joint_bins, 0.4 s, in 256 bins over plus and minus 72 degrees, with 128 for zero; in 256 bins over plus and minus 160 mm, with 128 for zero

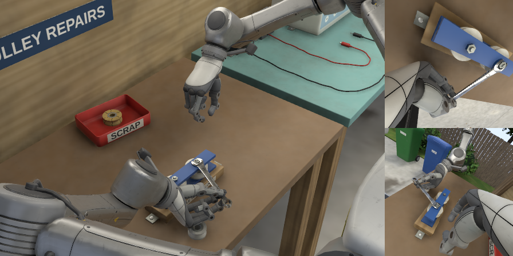R joints 102 65 -123 85 -13 57 89, 604 -207 131, -14 6 -99, -2 100 6, 10, tips 17 32 122, 18 70 124, 7 47 80, -11 44 71. L joints 92 48 -117 108 -20 30 -101, 445 -57 70, -46 -88 -11, -4 -10 99, 0, tips 17 -43 133, 25 -57 135, 6 -57 135, -11 -46 60. Torso joints 669. Base. Camera 10 576 861, 50 -61 -61, -77 -64 1

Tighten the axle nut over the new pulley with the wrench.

128 128 128 128 128 128 128 26 128 128 128 128 128 128 128 128 128 128 128 128 128 126 128 117 130 147 115 0 128 128 128 128 128 128 128 128 128 128 128 128 128 128 128 128
